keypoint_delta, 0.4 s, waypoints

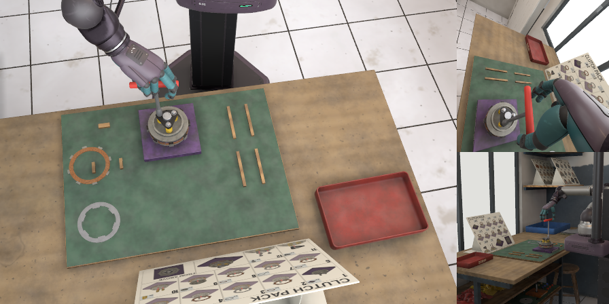R -131 887 580, 0 100 0, 92 0 -39, 70, tips 15 4 124, 24 89 125, 6 89 125, -10 40 66, -21 39 60. Base. Camera 1949, 4 90 42, 100 -4 0

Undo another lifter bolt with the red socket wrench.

R501500500500500487500501513t501500500m500500500r500500499l500499500 B500500500
